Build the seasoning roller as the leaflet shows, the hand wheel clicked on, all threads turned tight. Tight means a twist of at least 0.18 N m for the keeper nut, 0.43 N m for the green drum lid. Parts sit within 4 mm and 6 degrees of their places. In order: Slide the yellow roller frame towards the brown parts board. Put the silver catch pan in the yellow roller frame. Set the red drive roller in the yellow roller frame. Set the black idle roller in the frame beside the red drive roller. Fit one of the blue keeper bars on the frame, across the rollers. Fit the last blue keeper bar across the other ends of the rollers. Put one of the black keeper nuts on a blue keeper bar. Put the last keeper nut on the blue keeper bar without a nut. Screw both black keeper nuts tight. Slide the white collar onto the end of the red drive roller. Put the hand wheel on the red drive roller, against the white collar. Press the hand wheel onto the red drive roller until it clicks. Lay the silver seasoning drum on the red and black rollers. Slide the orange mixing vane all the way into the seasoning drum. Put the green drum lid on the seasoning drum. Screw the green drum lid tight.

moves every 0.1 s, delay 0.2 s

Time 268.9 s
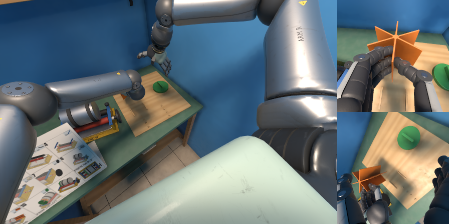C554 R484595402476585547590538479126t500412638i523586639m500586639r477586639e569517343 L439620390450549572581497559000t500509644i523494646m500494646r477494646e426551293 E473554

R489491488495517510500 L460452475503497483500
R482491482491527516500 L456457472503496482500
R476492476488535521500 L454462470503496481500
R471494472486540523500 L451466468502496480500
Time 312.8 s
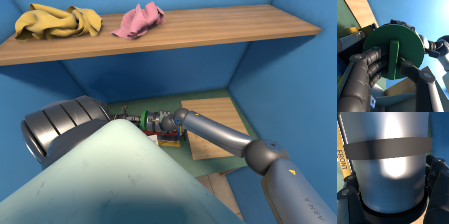C555 R496667352482584551507449586121t500427645i523566647m500566647r477568646e571586275 L460668354600499495497408461007t500513644i523488646m500488646r477488646e405598318 E541554

Rt500506502i500497501m500497501r500494502
Rt500523505i500490502m500490502r500486503
Rt500540504i500482503m500481503r500478504 Lt500465478i500524487r500524487
Rt500544502i500478502m500478502r500479503
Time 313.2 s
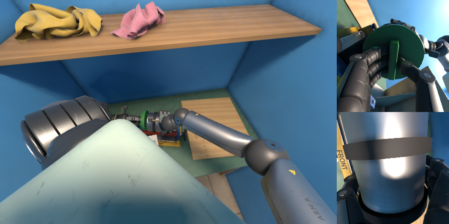C555 R496667352482584551507449586117t500429645i523563646m500564647r477570646e571586275 L460668354600499495497408461007t500513644i523488646m500488646r477488646e405598317 E541554

Rt500544501i500476502m500476502r500480503
Rt500544501
Rr500482503
hold
hold
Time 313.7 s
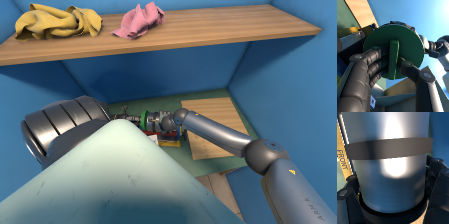C555 R496667352482584551507449586113t500432646i523562647m500563647r477564647e571586275 L460668354600499495497408461007t500513644i523488646m500488646r477488646e405598318 E541554

L505503497500500502500
L508508496500500503500
L506505497500500502500
L503500498
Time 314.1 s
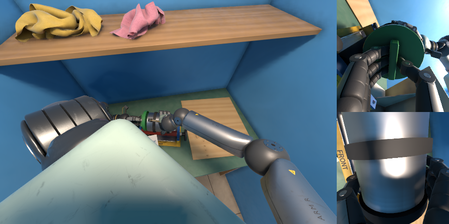C555 R496667352482584551507449586113t500432646i523562647m500563647r477564647e571586275 L461669353600501495499408461007t500513644i523488646m500488646r477488646e405598317 E541554

hold
hold
L503499498
L506499498
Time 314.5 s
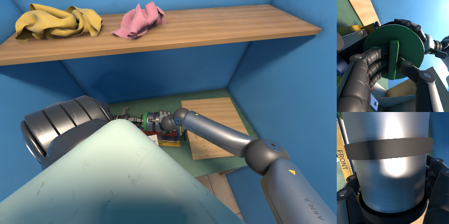C555 R496667352482584551507449586113t500432646i523562647m500563647r477564647e571586275 L462670353600502495500408461007t500513644i523488646m500488646r477488646e406599317 E541554

L508498498e499501496
L508498498e497500495
L504499497500500501500e498500497
Le500501500
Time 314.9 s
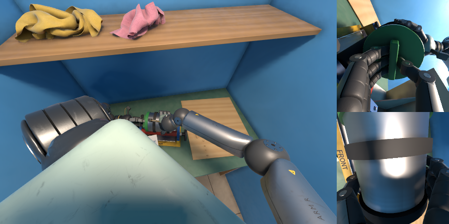C555 R496667352483584551507449586113t500432646i523562647m500563647r477564647e571586275 L465671353600502495500408461007t500513644i523488646m500488646r477488646e406600316 E541554

hold
hold
L503499498512500499500
L504499498525501498500
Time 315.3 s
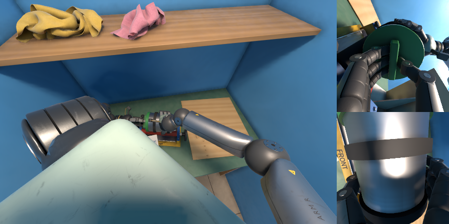C555 R496667352483584551507449586113t500432646i523562647m500563647r477564647e571586275 L465671353600503495500408461007t500513644i523488646m500488646r477488646e406600315 E541554

L504499499536501497500
L503499499544500496500
L503499498550500496500
L503499498550500496500
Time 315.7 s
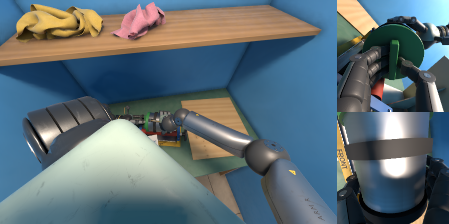C555 R496667352483584551507449586113t500432645i523562647m500563647r477564647e572586275 L465671353600502495497431427007t500513644i523488646m500488646r477489646e404599314 E541554

L502499498550500496500
L502499498550500496500
L503499498551500496500
L503499498551500496500
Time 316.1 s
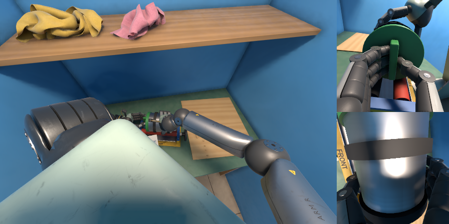C555 R496667352483584551507449586113t500432645i523562647m500563647r477564647e572586275 L465671353600501495495498400007t500513644i523488646m500488646r477489646e400597310 E541554

L503499498550500496500
L502499498550500496500
L502499498551500496500
L503499498550500496500
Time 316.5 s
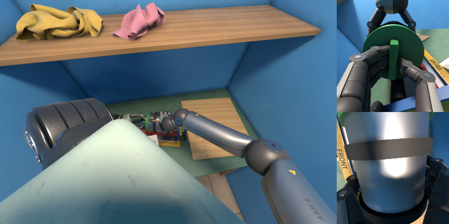C555 R496667352483584551507449586113t500432645i523562647m500563647r477564647e572586275 L466671353600500495496566425007t500513644i523488646m500488646r477489646e399596309 E541554

L502499498551500496500
L502499498551500496500
L502499498551501496500
L502499498550501496500
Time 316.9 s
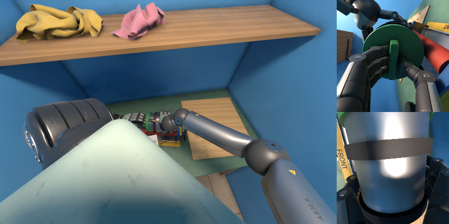C555 R496667352483584551507449586113t500432645i523562647m500563647r477564647e572586275 L466671353600499494500600490007t500513644i523488646m500488646r477489646e398595309 E541554

L502499498550500496500
L502499498550500496500
L502499498551500496500
L502499498551501496500
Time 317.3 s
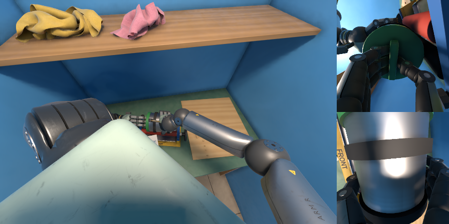C555 R496667352483584551507449586113t500432645i523562647m500563647r477564647e571586275 L466671353600500492504580560007t500513644i523488646m500488646r477489646e398595310 E541554

L502499497551501496500
Ri500475502m500475502r500483503 L502499497550500496500
L502499497550500496500
L502499497551501496500
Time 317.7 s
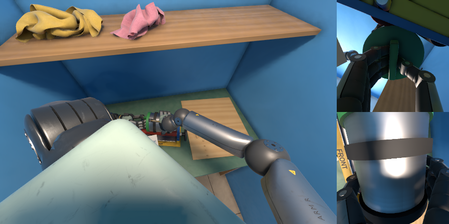C555 R496667352483584551507449586113t500432645i523562647m500563647r477564647e571586275 L466671353600502492508518598007t500513644i523488646m500488646r477489646e399595311 E541554

L502499498550501496500
L502500498548501496500
L502500497540501497500
L502499497531500498500
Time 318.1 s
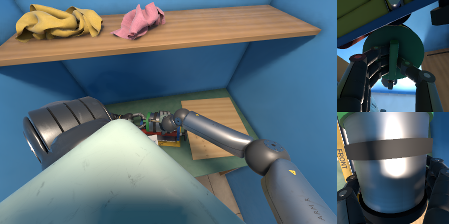C555 R496667352483584551507449586113t500432645i523562647m500563647r477564647e571586275 L466671353600503493508455589007t500513644i523488646m500488646r477489646e402597312 E541554

L502499498517500499500
L502500498506501499500
hold
hold
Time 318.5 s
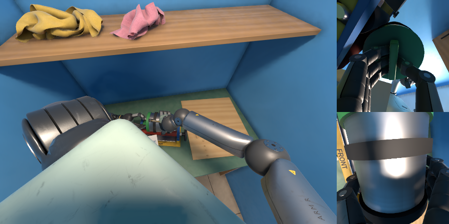C555 R496667352483584551507449586113t500432645i523562647m500563647r477564647e571586275 L466671353600503493506421560007t500513644i523488646m500488646r477489646e403599313 E541554

Lt500473485i500519491m500518492r500518492
Lt500490496i500507497m500506498r500506498
Lt500501500i500499500m500499500r500499500
hold
Li500499500m500499500r500499500
Lt500501500m500499500
Lt500503500i500497500m500497500r500497500
Lt500507500i500493500m500493500r500492500
Lt500511500i500491500m500492500r500491500
Lt500512501m500493500
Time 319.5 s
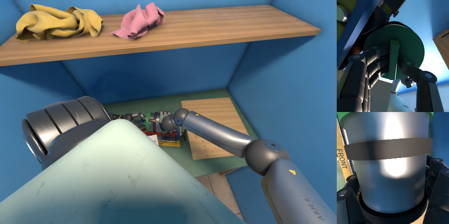C555 R496667352483584551507449586113t500432645i523562647m500563647r477564647e571586275 L466671353600502493506420560013t500516644i523486646m500486646r477486646e404600313 E541554

Lt500512501r500495500
Lt500510501
L499498499t500508501
L486498500501500500500t500505501
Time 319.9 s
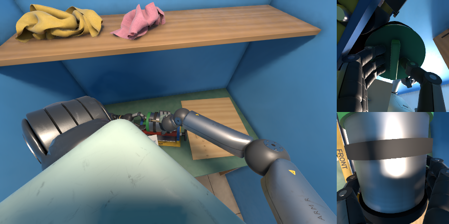C555 R496667352483584551507449586113t500432645i523562647m500563647r477564647e571586275 L466671353600502493506420560028t500524644i523477646m500478646r477478646e404600312 E541554

L473499501499500501500t500497500i500502500m500502500r500501500
L478499500484500502500t500483496i500508498m500508498r500508498
L491498499467500503500t500499500i500500501m500499500r500500501
L500498499458500503500t500500501i500498501m500498501r500499501
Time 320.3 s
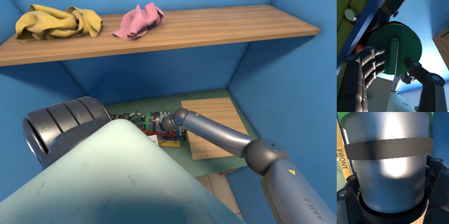C555 R496667352483584551507449586113t500432645i523562647m500563647r477564647e571586275 L460671354600503493507420560035t500530645i523477646m500477646r477477646e403602309 E541554

L500498499453499504500t500503502i500496501m500496501
L500499499452499504500
L500499499452500504500r500499500
L500499499453500504500
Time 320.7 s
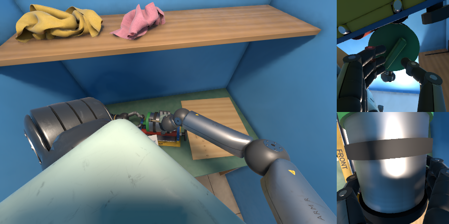C555 R496667352483584551507449586113t500432645i523562647m500563647r477564647e571586275 L458670354600502492508467594030t500525645i523478647m500478647r477478647e400598309 E541554

L500499499453500504500
L501499499453500504500
L500498498453500504500
L500499498453500504500
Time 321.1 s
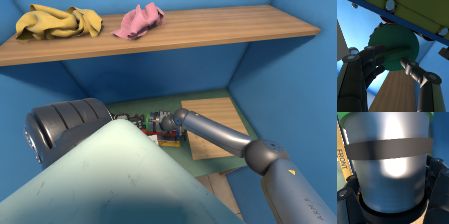C555 R496667352483584551507449586113t500432645i523562647m500563647r477564647e571586275 L458670354600501492507539592030t500525645i523477647m500477647r477477647e398596309 E541554

L500499499453500504500
L500498500453500504500
L500499499452500504500
L500499498453500504500
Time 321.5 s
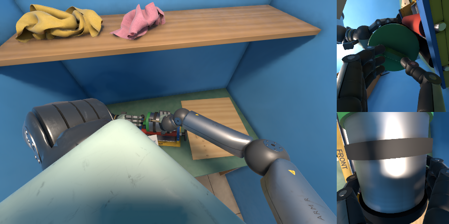C555 R496667352483584551507449586113t500432645i523562647m500563647r477564647e571586275 L458670354600500493504590544030t500525645i523477647m500477647r477477647e397594309 E541554

L500499499453500504500
L500499499456500504500
L501499499462500503500
L500499498477500502500
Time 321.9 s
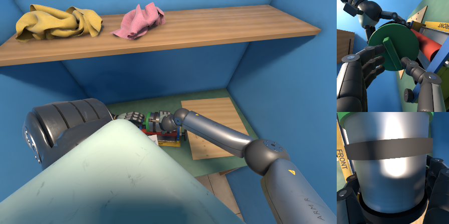C555 R496667352483584551507449586113t500432645i523562647m500563647r477564647e571586275 L458670354600499494499596473030t500525645i523477647m500477647r477477647e398594310 E541554

hold
hold
hold
hold
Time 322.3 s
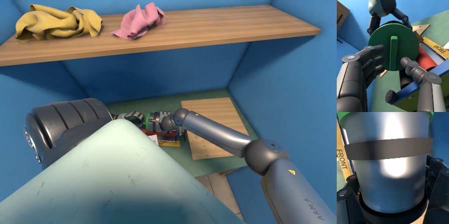C555 R496667352483584551507449586113t500432645i523562647m500563647r477564647e571586275 L458671354600500494497580440030t500525645i523477647m500477647r477477647e398595310 E541554

hold
L500499499
hold
L500499499
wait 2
L508499498
L517499497500501499500
L520499497
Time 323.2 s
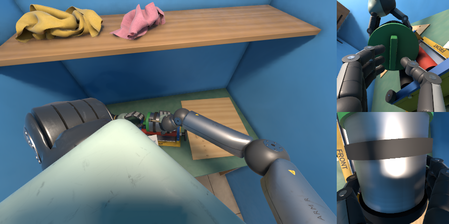C555 R496667352483584551507449586113t500432645i523562647m500563647r477564647e571586275 L458671354600500494497580440030t500525645i523477647m500477647r477477647e398595311 E541554

Rt500543501i500474502m500474502r500484503 L518499497
L510499497
L503498498
hold
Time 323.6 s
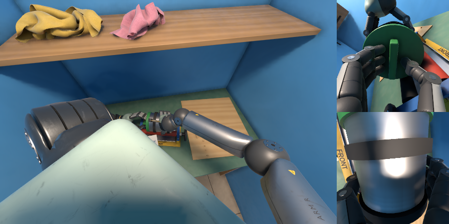C555 R496667352483584551507449586113t500432645i523562647m500563647r477564647e571586275 L466671353600499493497580440029t500524645i523477647m500477647r477477647e399596310 E541554

hold
Lt500497500i500504500m500503500r500504500
Lt500495500i500506500m500505500r500505500
Lr500505500
Lt500495500i500506500m500505500r500506500
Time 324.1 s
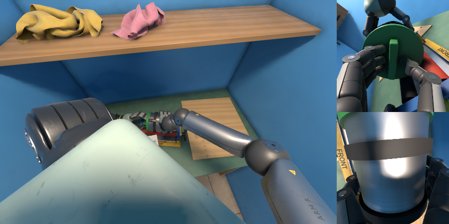C555 R496667352483584551507449586113t500432645i523562647m500563647r477564647e571586275 L466671353600499493496580440028t500524645i523479647m500478646r477478647e399596310 E541554

Lt500495500i500506500m500505500r500505500
Lt500494500i500506500m500505500r500505500
Li500501500m500505500r500506500
Lt500494500i500500499m500501500r500506500
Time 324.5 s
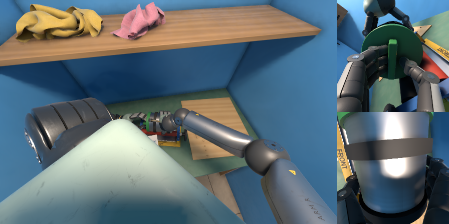C555 R496667352483584551507449586113t500432645i523562647m500563647r477564647e571586275 L466671353600500493496580440020t500521645i523484647m500484647r477485647e399596310 E541554

Lt500493500r500501500
Lt500493499r500500499
Lt500493499m500499500
Lt500493499
hold
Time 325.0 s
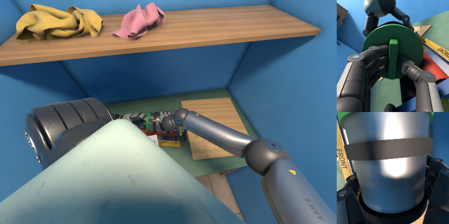C555 R496667352483584551507449586113t500432645i523562647m500563647r477564647e572586275 L466671353600500493496580440013t500516646i523484647m500485647r477486647e399596310 E541554

Lt500491496i500505498m500506498r500506498
Lt500477487i500514495m500515494r500515494
Lt500465476i500522491m500522490r500522490
L502498499507499499500t500463473i500523490m500523489r500524489
L503498499517499498500
L503497499528500497500
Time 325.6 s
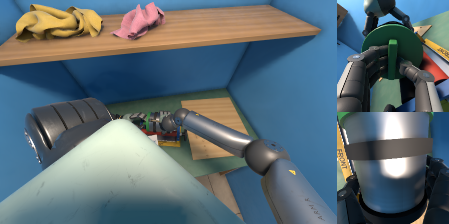C555 R496667352483584551507449586113t500432645i523562647m500563647r477564647e571586275 L466671353600499493497581441008t500512644i523486646m500486646r477487646e399596310 E541554

L502497499538500496500t500464474
L502498499545500496500
L502498498547500496500
L502497498547500496500
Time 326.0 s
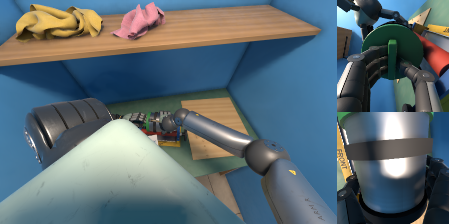C555 R496667352483584551508449586113t500432645i523562647m500563647r477564647e572586275 L466671353600499493499597475007t500511644i523486646m500486646r477487646e399596310 E541554

L501498498548500496500
L501498498548500496500
L501498498548500496500
L502498498548500496500
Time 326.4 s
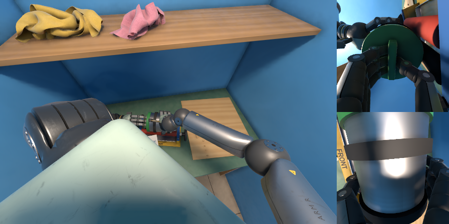C555 R496667352483584551507449586113t500432645i523562647m500563647r477564647e571586275 L466671353600500492504587550007t500511644i523486646m500486646r477487646e398595310 E541554

L501498498548501496500
Rr500485502 L501498498547501496500
L502498497547500496500
L501499497542500496500
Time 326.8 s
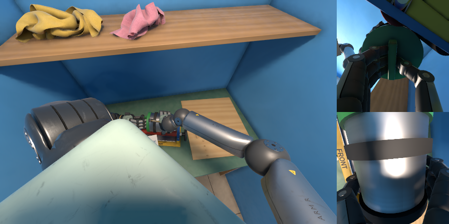C555 R496667352483584551507449586113t500432645i523562647m500563647r477564647e571586275 L467671354600501491507542590007t500511644i523486646m500486646r477487646e399595311 E541554

L501499497533500497500
L501499497521500498500
L501499497511500499500t500464475i500524489r500521490
hold
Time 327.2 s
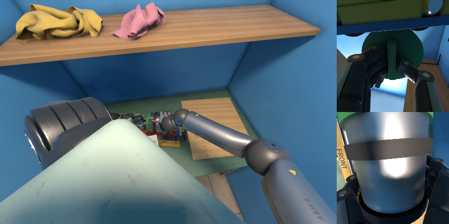C555 R496667352483584551507449586113t500432645i523562647m500563647r477564647e571586275 L467671354600502492508480598007t500512644i523485646m500487646r477489646e400595312 E541554

hold
L502499497507501499500
L502500497514501498500
L502499497516500498500i500525488r500520490
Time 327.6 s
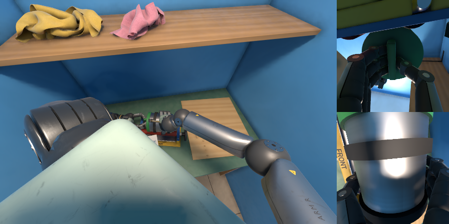C555 R496667352483584552506448585113t500432645i523562647m500563647r477564647e572586275 L467670354600502492508475597007t500512644i523484647m500487646r477489646e400595312 E541554

L501499497514500499500
L501500497510500499500
Li500527487r500518491
hold
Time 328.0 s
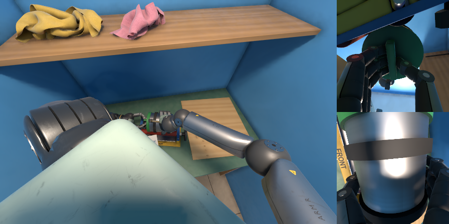C555 R496667352483583552506448585113t500432645i523562647m500563647r477564647e572586275 L467670354600502492508458590007t500512644i523483647m500486646r477490646e400596312 E541554

hold
L501500497509501499500
L501500497515501498500e506508501
L501500497517500498500
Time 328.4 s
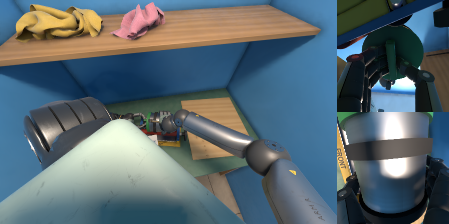C555 R496667352483583553506448585113t500432645i523562647m500563647r477564646e572586275 L467670354600502493508456590008t500512644i523483647m500486646r477490646e400596312 E541554

L501499497515500499500
L500499498510501499500
L500500498506501499500
Li500529486
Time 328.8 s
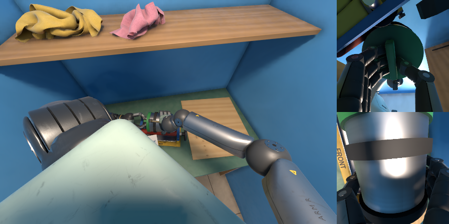C555 R496667352483583553506447585113t500432645i523562647m500563647r477564646e572586275 L467670354600503493507441580008t500512644i523482647m500486646r477491646e401597313 E541554

hold
Lt500472483i500523491m500517493r500512494
Lt500490495i500508497m500506498r500504498
Lt500501500i500500501m500499500r500499500
Li500499500
Lm500499500r500499500
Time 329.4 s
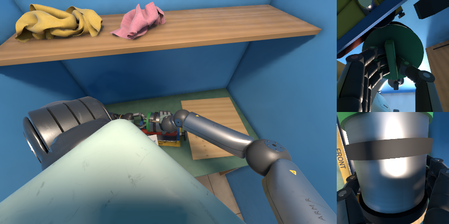C555 R496667352483583553506447585113t500432645i523562647m500563647r477564646e572586275 L467670354600502492507440580009t500513644i523482647m500486646r477491646e401597313 E541554

Lt500500499i500499500m500499500r500498500
Lt500502500i500498500m500497500r500496500
Lt500508500i500494500m500493500r500491501
Lt500513500i500490499m500490500r500488501
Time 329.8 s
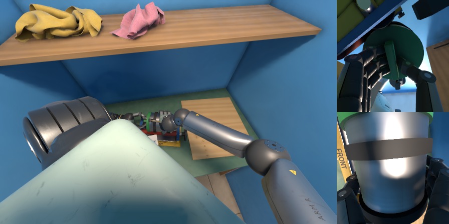C555 R496667352483584552507449586113t500432645i523562647m500563647r477564646e572586275 L467670354600502492507438578013t500515645i523479647m500485647r477490646e402598312 E541554

Lt500515500i500489499m500492500r500489501
Lt500514500i500490499m500496500
Lt500511501i500499500r500496500
L499498499i500503500r500497500
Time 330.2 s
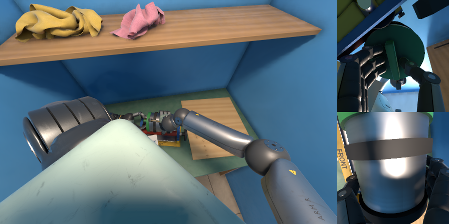C555 R496667352483584551507449586113t500432645i523562647m500563647r477564646e571586275 L467670353600502492507438578029t500523644i523472647m500476647r477479647e402598312 E541554

L487498500500500500500t500500501i500503500
L474498503499500501500t500497500i500505500r500499500
L471492516500499504500i500504500
L475485531501498507500t500496499i500502500m500502499r500503499
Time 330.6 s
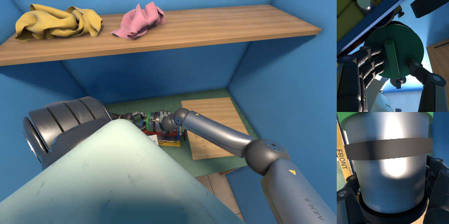C555 R496667352482584551507449586113t500432645i523562647m500563647r477564646e571586275 L464670354600502492507438578040t500532645i523471646m500475647r477475647e401598311 E541554

L475481543503497510500t500484496i500507499m500509498r500509498
L473480548504496513500t500498500i500501500m500499500r500500501
L472479548504497513500t500494499i500504500m500502500r500502500
L472480546504497511500t500505502i500498501m500495501r500495501
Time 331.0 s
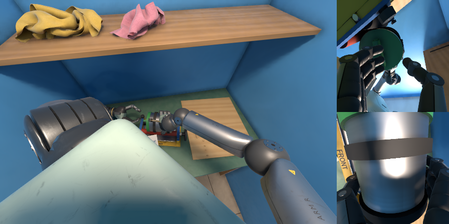C555 R496667352482584551507449586113t500432645i523562647m500563647r477564646e571586275 L454667363599510494511438578035t500528644i523474646m500476646r477476646e399593315 E541554

L476481538503498508500r500497500
L483485527501499505500
L491491513i500499500
hold
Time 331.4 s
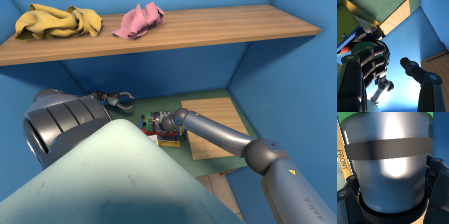C555 R496667352482584551507450586113t500432645i523562647m500563647r477564646e571586275 L440658386596528500519436575031t500524644i523476647m500476646r477476646e400584322 E541554

hold
hold
hold
L501498498
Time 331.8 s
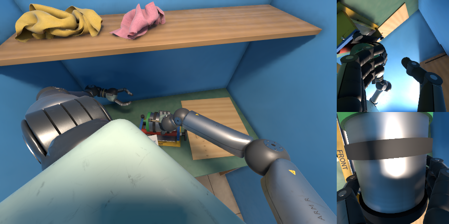C555 R496667352482584551507449586113t500432645i523562647m500563647r477564646e571586275 L438656390595530500520437575034t500526645i523475647m500475646r477475647e401584324 E541554

hold
hold
L501498497
hold
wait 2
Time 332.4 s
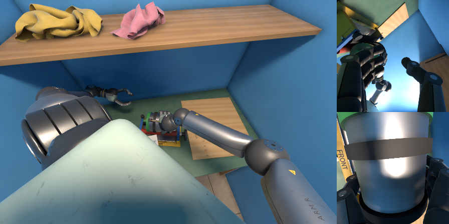C555 R496667352482584551507449586113t500432645i523562647m500563647r477564646e571586275 L438656390595530500520437575034t500526645i523475647m500475646r477475647e401584324 E541554

Rt500522504i500487502m500487502r500493502
Rt500501500i500500501m500500501r500500501
Rt500499500i500501500m500501500r500501500
hold
Rt500500501i500501500m500501500r500499500
Rt500500501r500501500
Rt500497500i500505500m500505500r500505500
Rt500494500i500509500m500508500r500508501
Rt500491497i500511498m500510498r500513498
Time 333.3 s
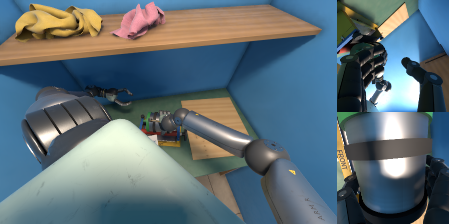C555 R496667352482584551507449586119t500428645i523565647m500565647r477566646e571586275 L438656390595530500520437575034t500526645i523475647m500475646r477475647e401584324 E541554

Rt500491496i500511496m500511496r500510496
Rt500493495i500510495m500510495r500508495
Ri500507496
Rr500503498 L500498498
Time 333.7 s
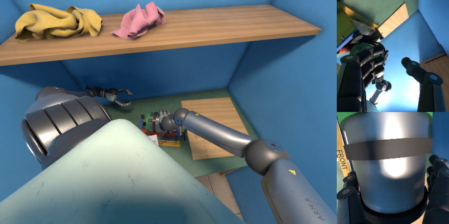C555 R496667352482584551507449586126t500422644i523574646m500574646r477578645e571586275 L438656390595530500520437575034t500526645i523475647m500475646r477475647e401584324 E541554

Rt500498499
hold
hold
hold
